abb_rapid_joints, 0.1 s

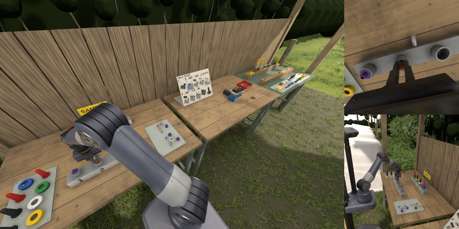R joints -34 50 69 0 61 34, 511 301 945, 0 0 -100, 0 -100 0, 16. Torso joints 546. Base. Camera 11 109 1578, 62 -41 -67, -55 -84 0
MoveAbsJ [-33.7,50.2,68.5,0.0,61.3,33.8], vmax, fine, tool0;
g_MoveTo 16.4;
Set_torso [546.0];
Set_base [0.0,0.0,0.0];

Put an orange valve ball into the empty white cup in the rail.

MoveAbsJ [-33.5,50.1,68.6,0.0,61.2,33.7], vmax, fine, tool0;
g_MoveTo 10.5;
Set_base [-0.1,-0.1,0.0];
